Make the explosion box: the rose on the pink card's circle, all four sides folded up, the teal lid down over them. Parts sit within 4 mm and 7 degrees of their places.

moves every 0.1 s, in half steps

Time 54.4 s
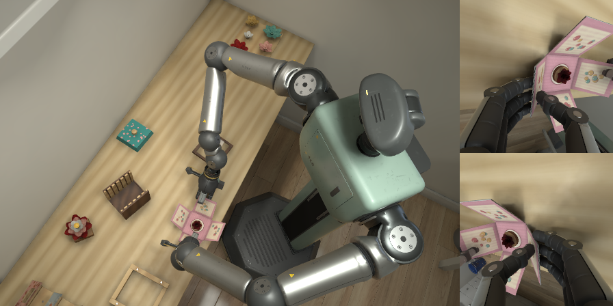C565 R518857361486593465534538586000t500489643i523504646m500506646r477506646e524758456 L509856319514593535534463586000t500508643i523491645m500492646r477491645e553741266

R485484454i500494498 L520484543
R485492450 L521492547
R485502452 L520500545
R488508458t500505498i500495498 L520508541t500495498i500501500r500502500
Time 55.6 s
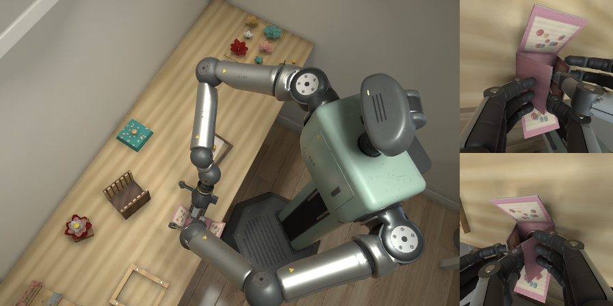C565 R512855348486593467535536586007t500480647i523505646m500505645r477505645e518761443 L514855332513594532534465587008t500516647i523491645m500490646r477490645e551741270

R507502505t500505497i500506501m500508501r500508501 L502500498t500498497i500494501m500496501r500495501
R511500512t500497498i500514501m500514501r500514501 L498498490t500507498i500488501m500489501r500489501
R512496518t500493499i500514501m500515501r500515501 L494496483t500510499i500487501m500487501r500488501
R514494524i500516500m500513501r500512501 L494494475t500511500i500490501m500488500r500490501
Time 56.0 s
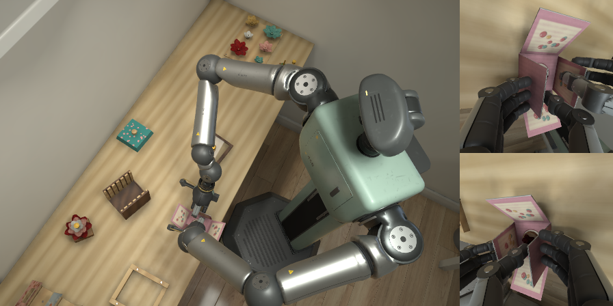C565 R513855350486593465535537586018t500480645i523515647m500516646r477516646e519761446 L513855330514593534534463586019t500518645i523482646m500482647r477482646e551740269

R516494527m500507500 L494494473t500506500m500493500
R516496527i500505500 L493496471i500498500m500498500r500498500
R514500526i500501500m500501500r500501500 L491498469
R512502524i500499500 L491502471m500501500
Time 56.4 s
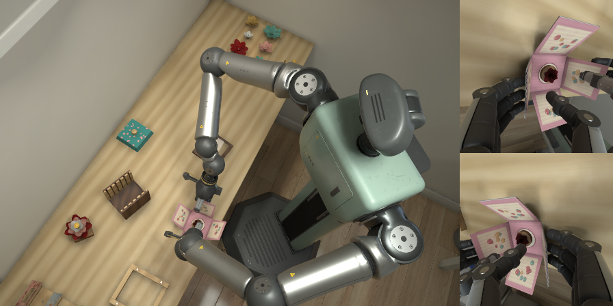C565 R516855356486593465534538586029t500475645i523524647m500523646r477523647e522759452 L511854324514593535534462586030t500524645i523477647m500476647r477477647e552739266

R510502524 L492502475
R511496522i500499500 L493496477
R513488520 L495488479
R513478522e504478518 L494478475
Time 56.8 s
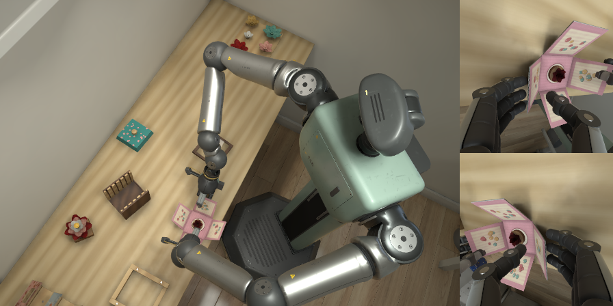C565 R518854361486593465534538586030t500475645i523524647m500523647r477523647e524757457 L509853320514593535534462586030t500524645i523477647m500477647r477477646e553739265

R512470526 L494470473
R512464526 L491462471
R514462527 L491460471
R511462522 L495462477
